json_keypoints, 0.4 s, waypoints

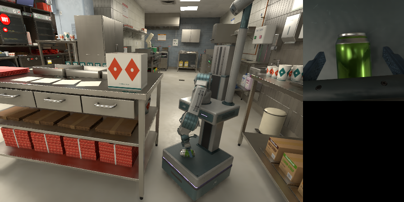R 103 -2 303, -32 22 -92, 59 81 -1, 104. Camera 1031 744 1171, -53 -78 -34, -83 55 2
{"arm": {"points": [141.7, -28.3, 413.2, 67.1, -52.4, 303.3, 139.8, 47.9, 301.7]}}

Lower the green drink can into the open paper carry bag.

{"arm": {"points": [123.9, -17.9, 384.6, 56.3, -41.1, 271.7, 128.0, 52.5, 271.0]}}
